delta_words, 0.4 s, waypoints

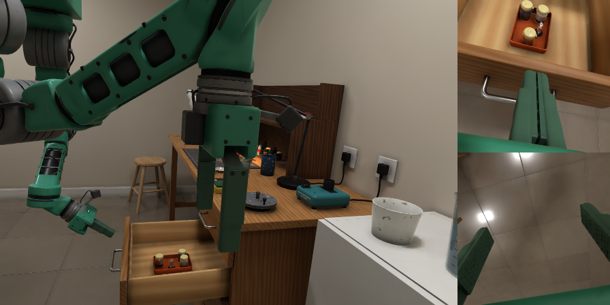R -5 150 339, 0 100 0, 31 0 -95, 104. L -334 477 877, 78 59 23, 29 0 -96, 0. Base. Camera 1101, 2 19 98, 100 -8 0

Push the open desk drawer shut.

R right 0 L left 28 down 78 near 2 tipaway 1 ccw 1 tipright 5 B500500500
